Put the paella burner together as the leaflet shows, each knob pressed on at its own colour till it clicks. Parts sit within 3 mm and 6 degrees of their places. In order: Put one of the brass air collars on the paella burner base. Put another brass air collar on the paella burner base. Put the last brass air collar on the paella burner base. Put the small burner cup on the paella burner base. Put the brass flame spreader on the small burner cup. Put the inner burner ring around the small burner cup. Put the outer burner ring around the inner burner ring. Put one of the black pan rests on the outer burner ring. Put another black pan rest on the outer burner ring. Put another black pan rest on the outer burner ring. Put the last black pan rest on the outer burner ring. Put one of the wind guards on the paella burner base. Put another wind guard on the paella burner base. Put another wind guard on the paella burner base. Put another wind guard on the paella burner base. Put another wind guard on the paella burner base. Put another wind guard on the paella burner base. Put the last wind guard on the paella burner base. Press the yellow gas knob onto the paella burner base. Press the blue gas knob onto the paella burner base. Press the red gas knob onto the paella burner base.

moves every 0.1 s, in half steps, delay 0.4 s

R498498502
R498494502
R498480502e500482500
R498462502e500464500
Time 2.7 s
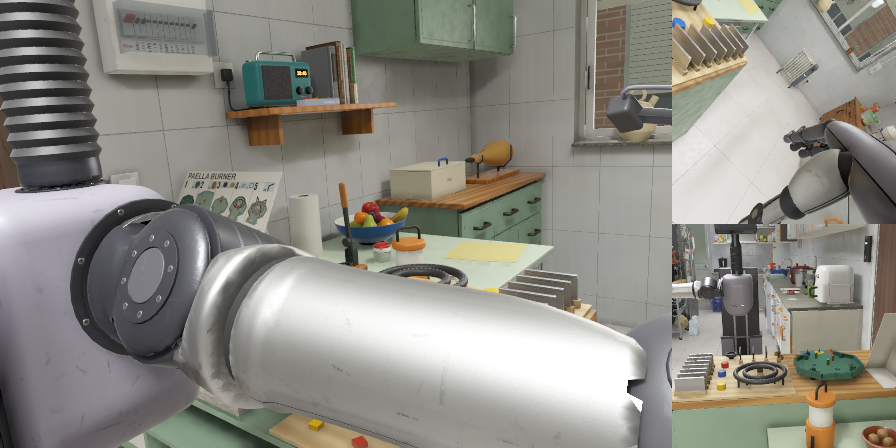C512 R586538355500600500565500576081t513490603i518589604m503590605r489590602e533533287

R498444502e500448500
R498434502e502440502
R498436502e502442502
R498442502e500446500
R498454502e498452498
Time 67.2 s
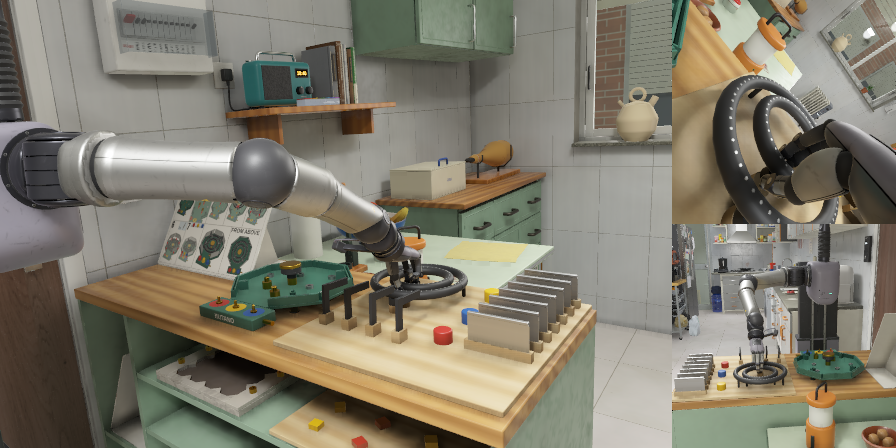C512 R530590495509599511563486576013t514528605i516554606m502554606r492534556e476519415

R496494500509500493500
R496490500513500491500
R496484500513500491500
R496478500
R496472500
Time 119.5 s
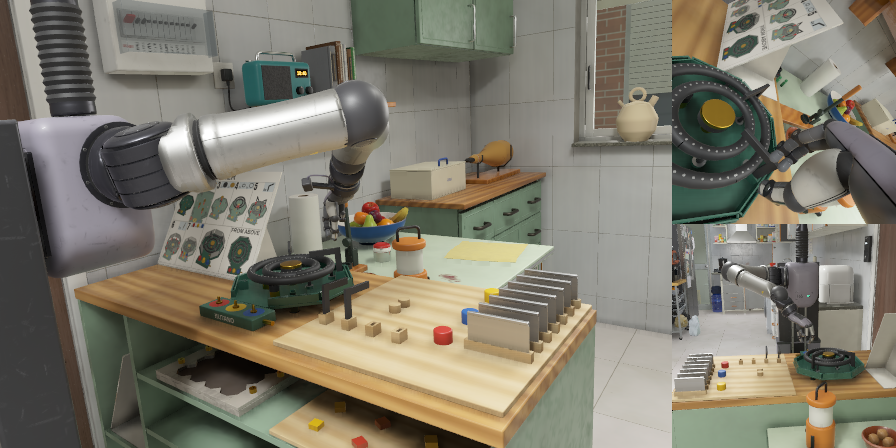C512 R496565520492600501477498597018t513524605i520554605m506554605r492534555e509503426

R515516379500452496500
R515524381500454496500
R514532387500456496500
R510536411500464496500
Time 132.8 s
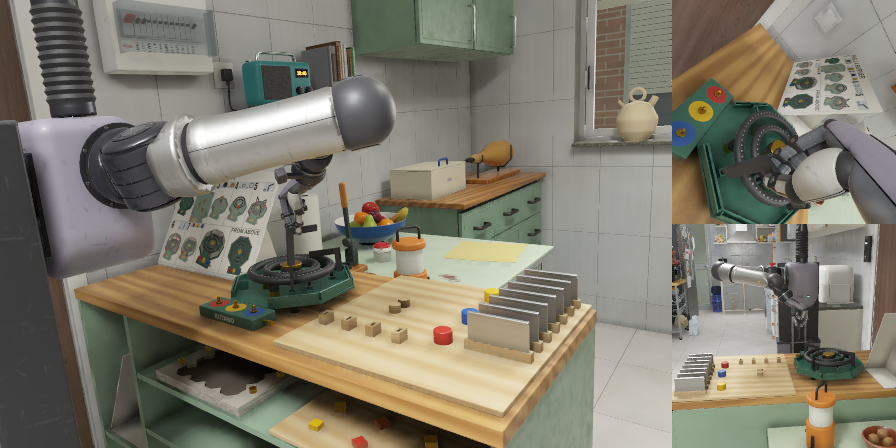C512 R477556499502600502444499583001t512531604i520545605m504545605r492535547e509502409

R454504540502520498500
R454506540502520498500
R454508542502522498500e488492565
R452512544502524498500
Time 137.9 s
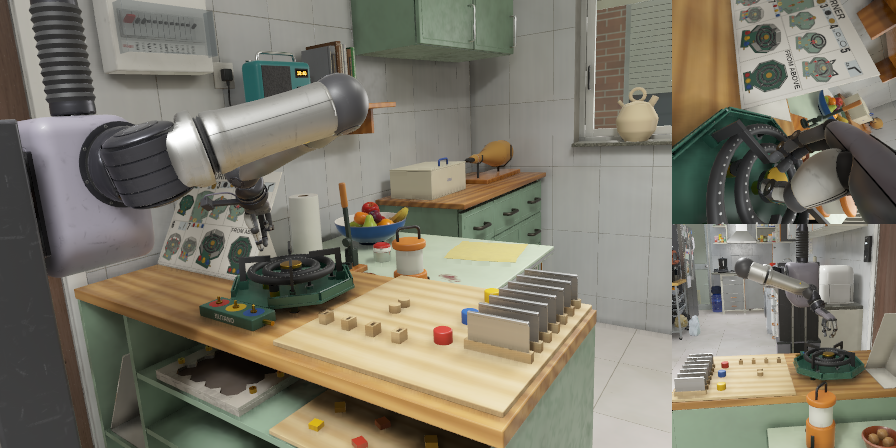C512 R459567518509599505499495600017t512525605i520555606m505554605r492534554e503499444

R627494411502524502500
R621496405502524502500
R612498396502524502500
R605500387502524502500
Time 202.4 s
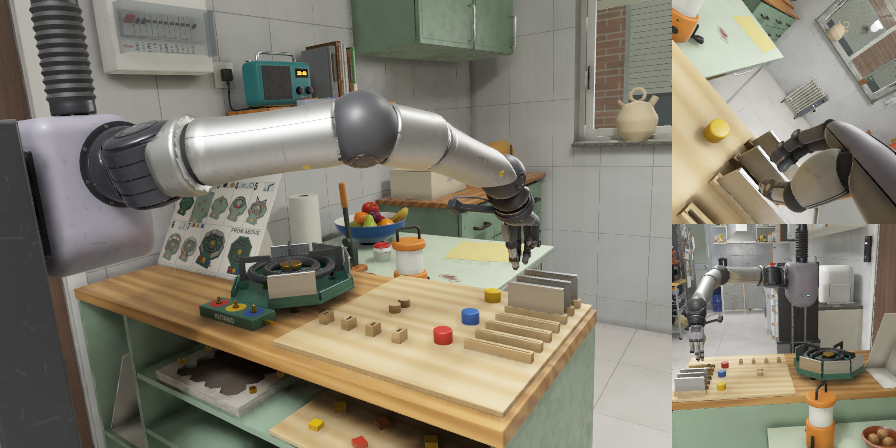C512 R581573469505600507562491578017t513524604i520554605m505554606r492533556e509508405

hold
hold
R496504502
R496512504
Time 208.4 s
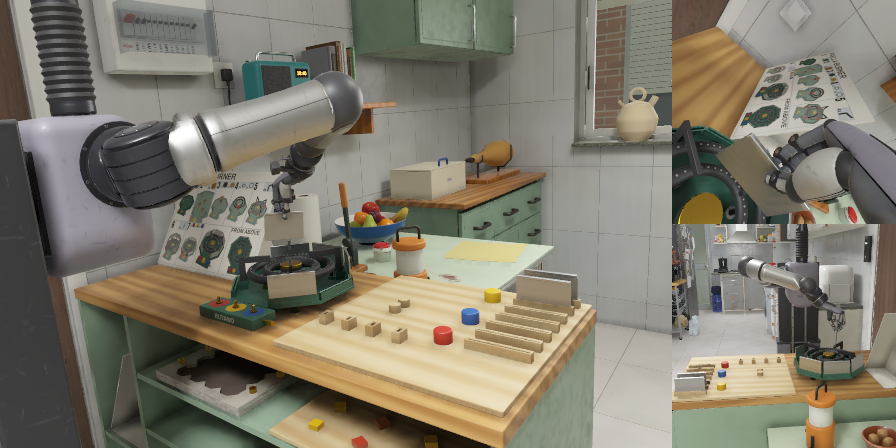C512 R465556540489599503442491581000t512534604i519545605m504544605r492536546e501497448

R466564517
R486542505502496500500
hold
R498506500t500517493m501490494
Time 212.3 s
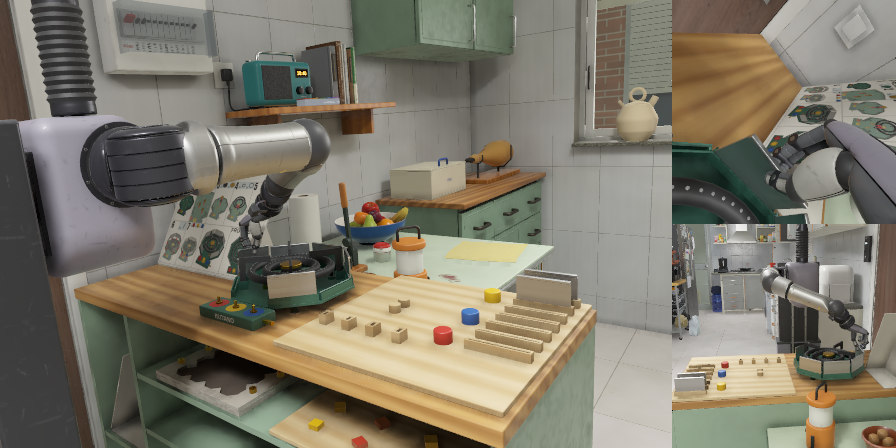C512 R445578552494600504423493564000t512534604i520544604m507544604r492536546e487514469

R496492498500498498500
R496484498
R496478498
R498476498
hold
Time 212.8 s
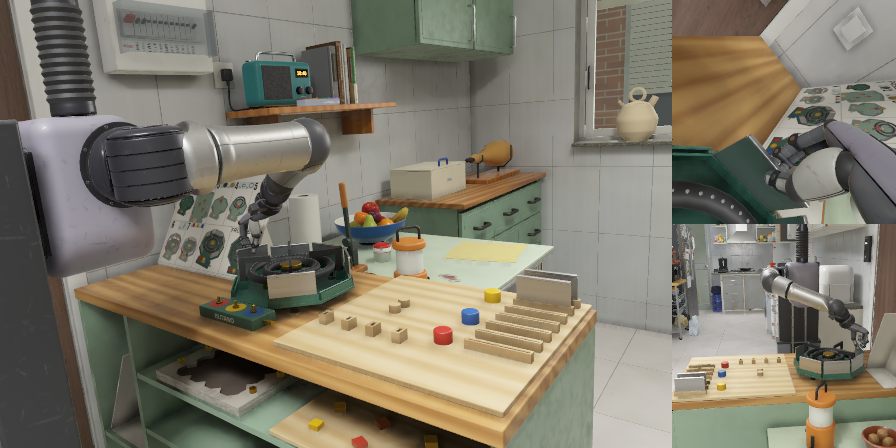C512 R445577551494600503423493564000t512534604i520544604m508544604r492536546e487514469

R498490500t503517493i498494498m497489495
hold
hold
hold
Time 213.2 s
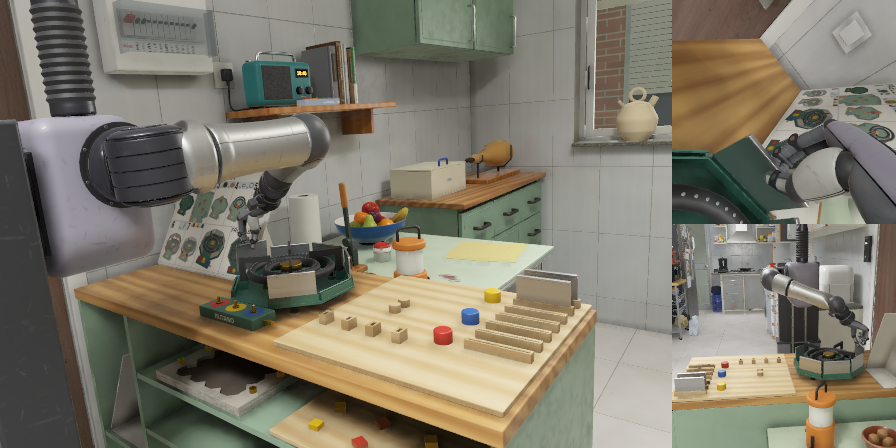C512 R445574551495600503423494563000t512534604i520544604m508544604r492536546e487512469

hold
R500502500504496502500
R500508500506492505500
R500508500506492505500
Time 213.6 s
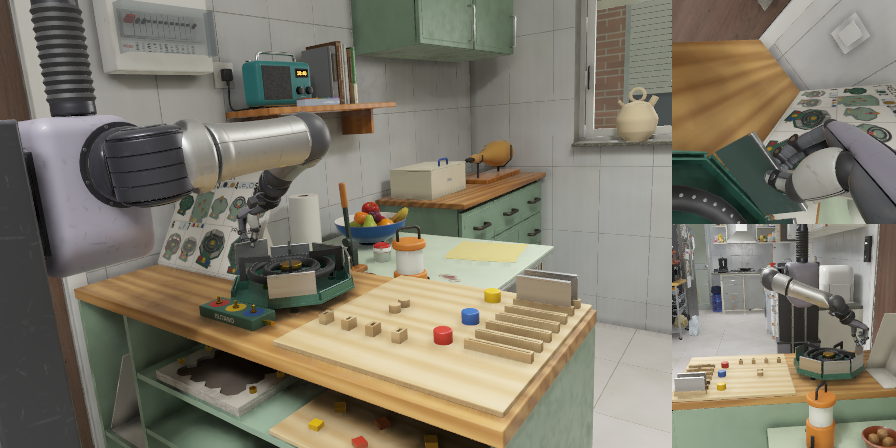C512 R445574551494600503423494563000t513534604i520545605m507544605r492536546e488511469

R500506500
R498504500
R498506498
R498506500
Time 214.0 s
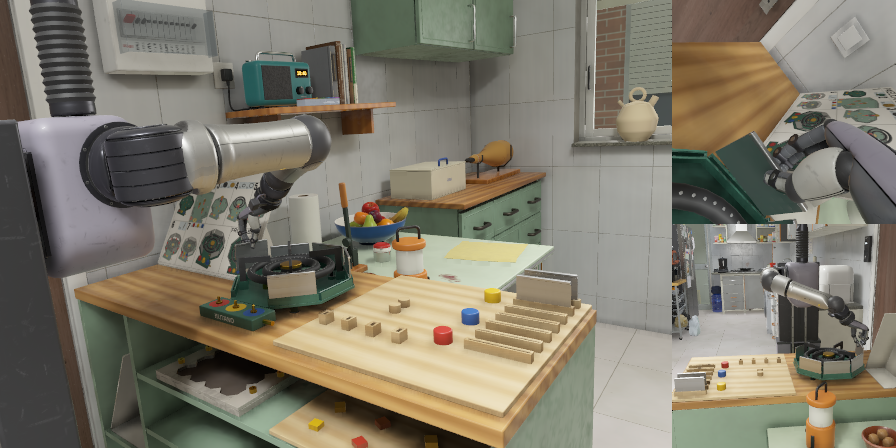C512 R445575551493600505421491561000t513534604i520545605m507544605r492536546e488512469

R500506500
R500506502m497489493
R502504502500500498500
R498504500502500496500
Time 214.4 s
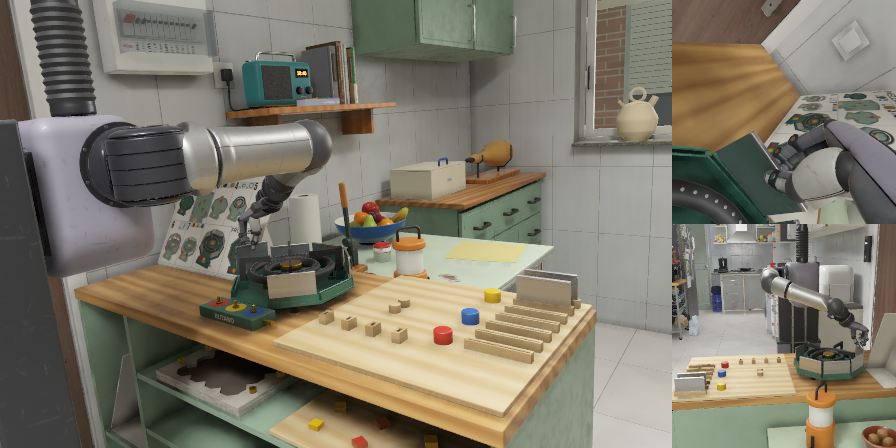C512 R445576552492599506420490560000t513534604i520545605m507544605r492536546e488514469

R496506498507500495500t503517493m501492496
R496510496509500493500
R496512496
R496512498505500494500m501491495
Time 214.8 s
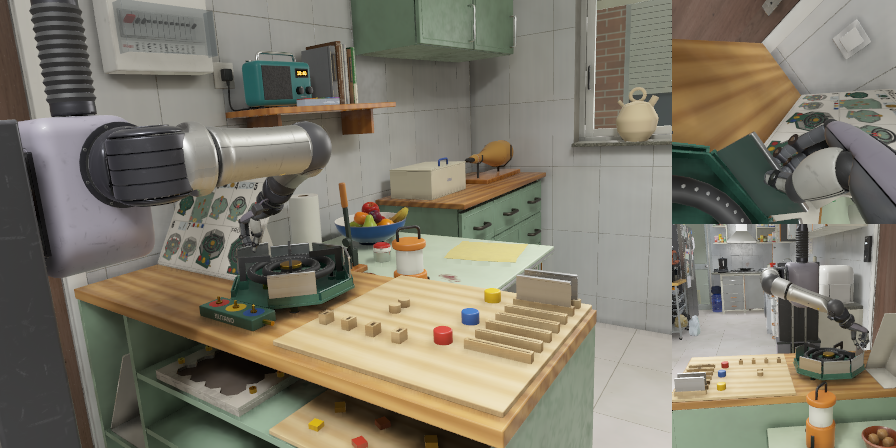C512 R445577552492600506420490560000t513534604i520545605m502543604r492536546e488515469

R496512498
R496512498502500498500
R496510498t501517493m499490494
hold
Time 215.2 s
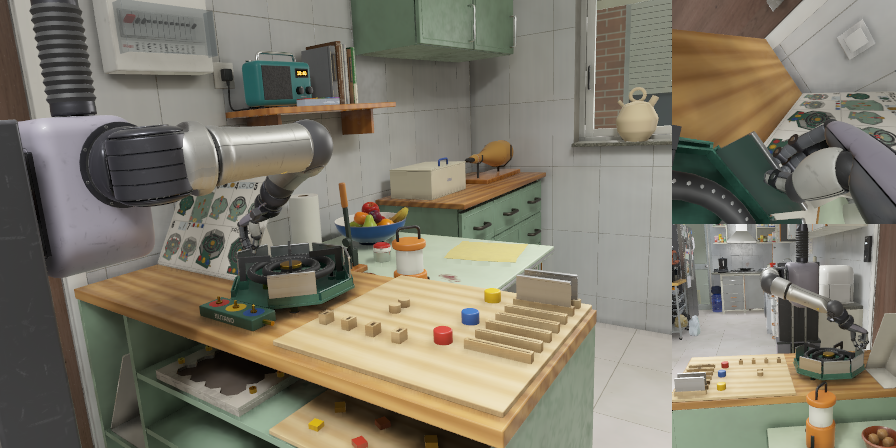C512 R445578552495599510420490559000t513534604i520545605m504544605r492536546e488514468

hold
Rt501513495i499494498m499492496
R498500500t500504499i500498500m499497499
R498498500t500499500i500501500m500501500
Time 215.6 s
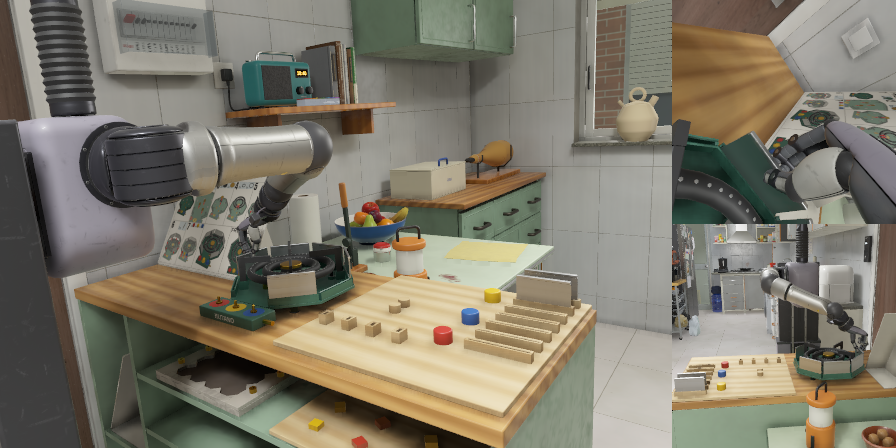C512 R445580551497599511420491559000t514534604i520545605m506544605r492536546e488515468

R498496500t500498500i500502500m500502500
R498492500t500497500i500503500m500503500
R498486498t500496500i500504500m500504500
R502472496t500493500i500507500m500508500r500499504
R513460491500504500500r500498506
R540454478500514500500t499496500r500498507
R572456460500524500500
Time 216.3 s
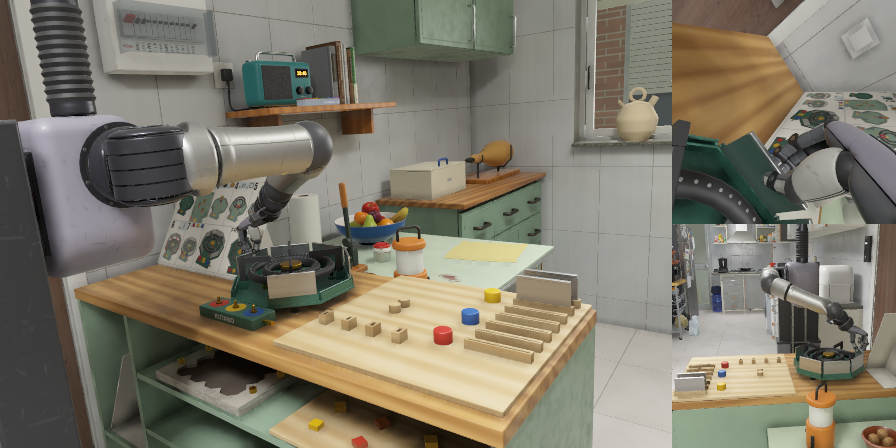C512 R445580551497599511420491559003t513531604i520547605m506546605r492536546e488515468

R601462445500534500500r500500503e558450419
R619470435498540502500e559456405
R627476431498542502500e553462402
R629482432498542502500r500500501e545468400
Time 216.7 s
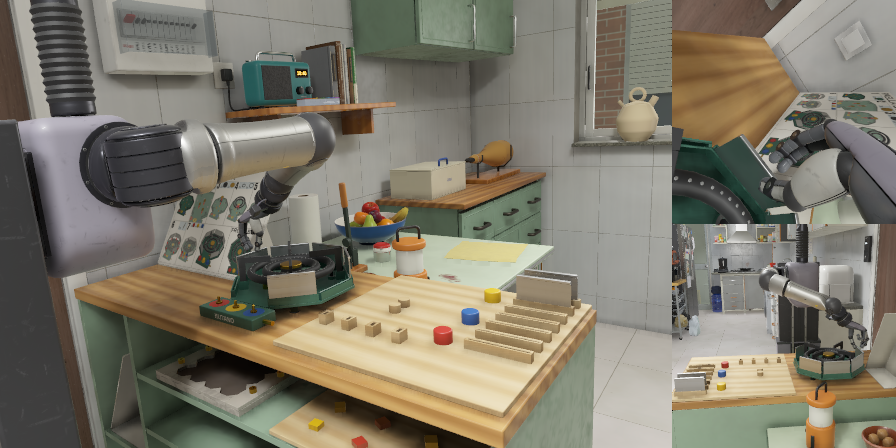C512 R447575550497599511421491561016t513525604i520554605m506554605r492534552e491510466

R629486432498544502500
R629490430498544502500
R629494430498544500500
R629496430498544500500
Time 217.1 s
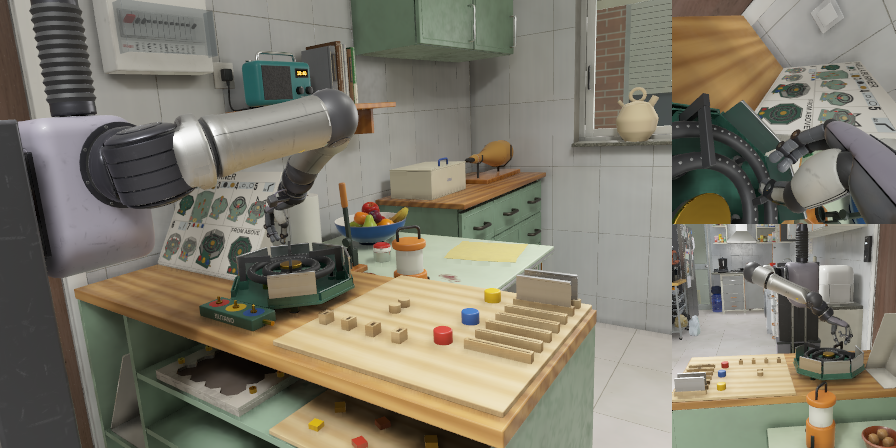C512 R466569540499599511436491577017t513524604i520554605m506554605r492534555e500503452

R629498432500544500500
R629498432500544502500e511502423
R629498432500544502500e509508426
R631498430498544502500
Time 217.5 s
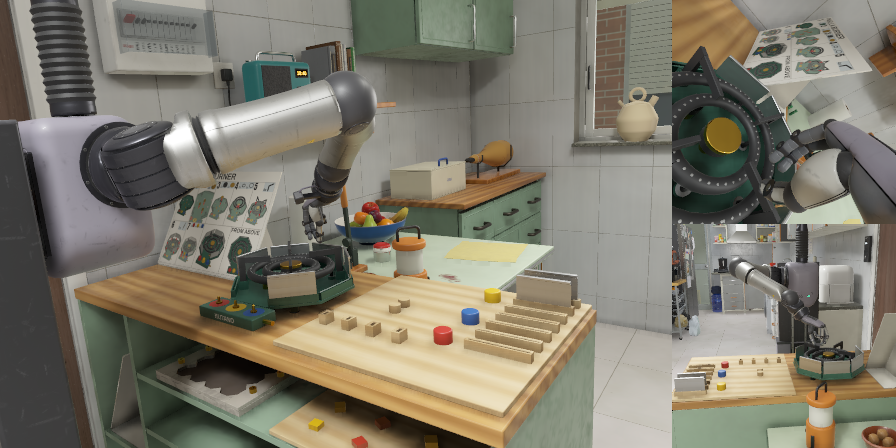C512 R489568529500599510458491590017t512524604i520554605m506554605r492534555e506498436

R631498430498544502500
R631498432500542500500
R629500432500544500500
R629500432500544500500
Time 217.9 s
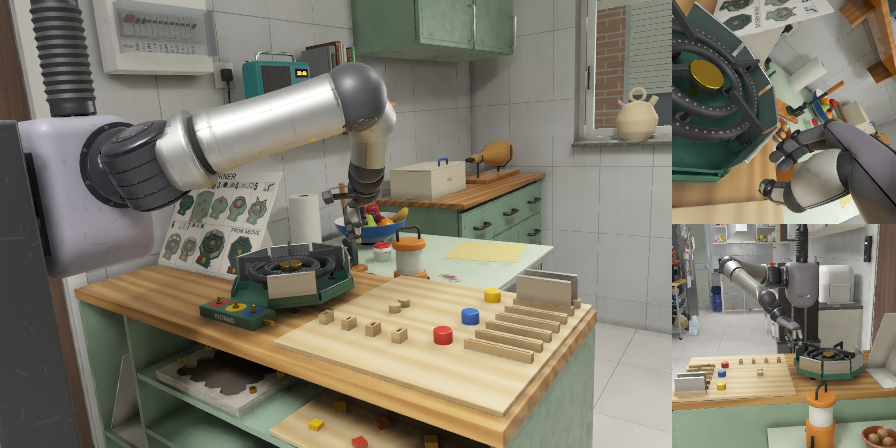C512 R511568517502599510483490598017t512524604i520554605m506554605r492534555e508498423

R629500432500544502500
R629504430500544502500
R631506430500544502500
R631508432500544500500
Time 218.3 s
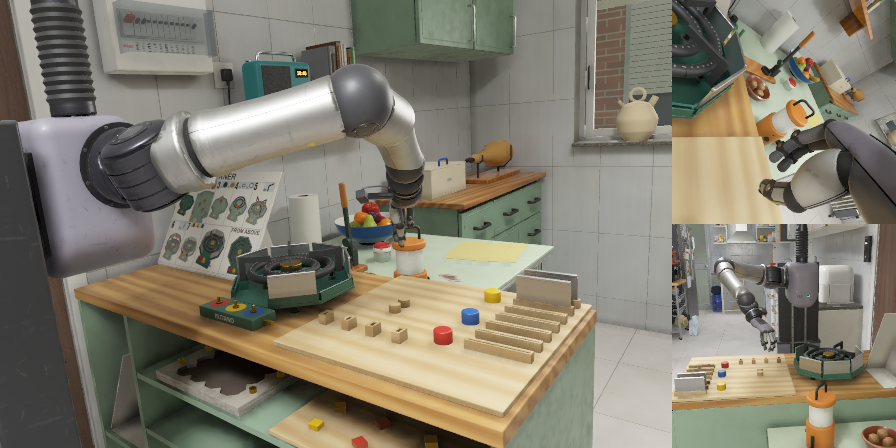C512 R534568506503600509508491599017t512524604i520554605m506554605r492534555e508499414

R629514434500542500500
R625518435500542500500
R610522440500538500500
R593526448500532500500
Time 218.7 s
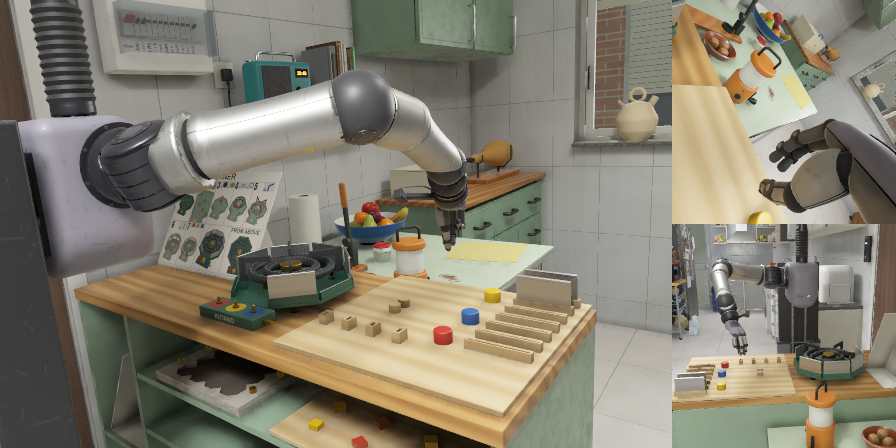C512 R556568494504600508533491594017t512524604i520554605m506554605r492534555e509501411

R568528464500524498500
R544528476500516498500
hold
R507508495
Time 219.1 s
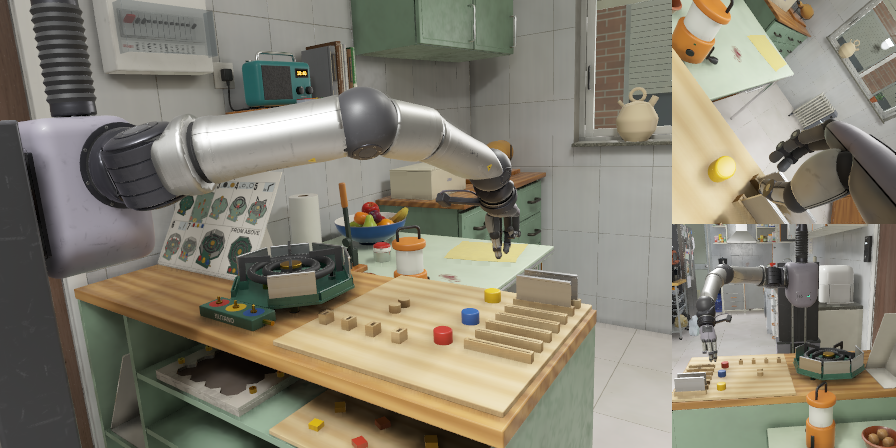C512 R578571483505600507555491583017t512524604i520554605m506554605r492534555e510507415

hold
hold
hold
hold
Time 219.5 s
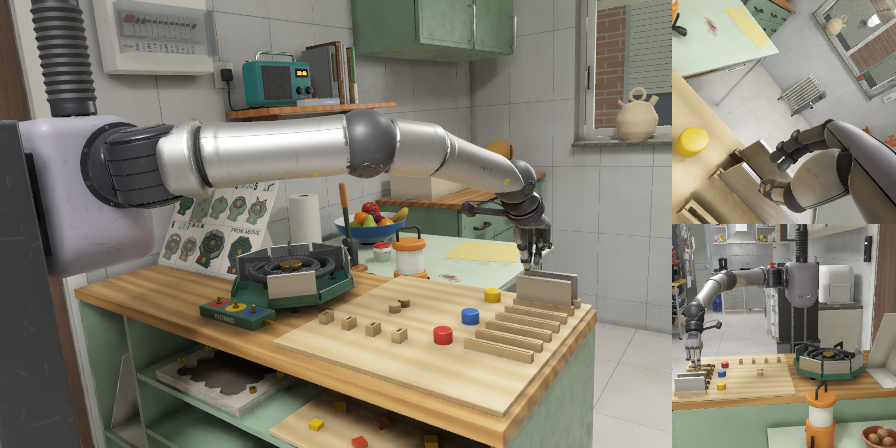C512 R587576478506600507564491576017t512524604i520554605m506554605r492534555e510513420

hold
R498496502
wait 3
R492504499
R488512497
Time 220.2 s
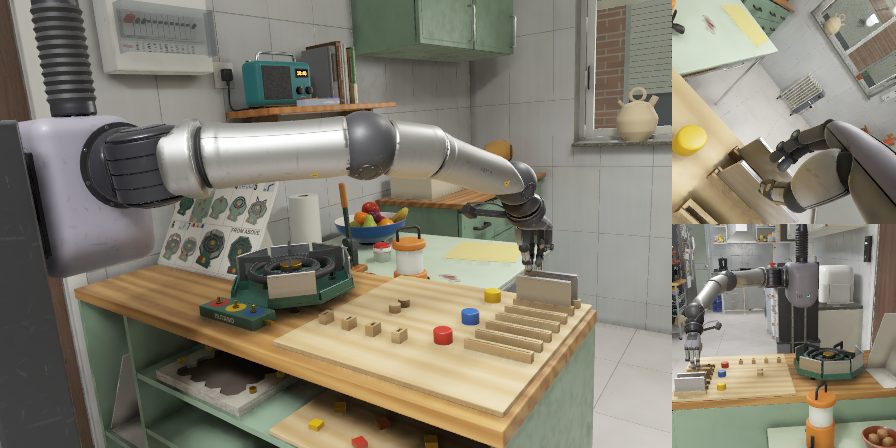C512 R588576478506600507564491576017t512524604i520554605m506554605r492534555e510513420

R492524497
R496530500
R500532502
R500528500498500500500
R498518500
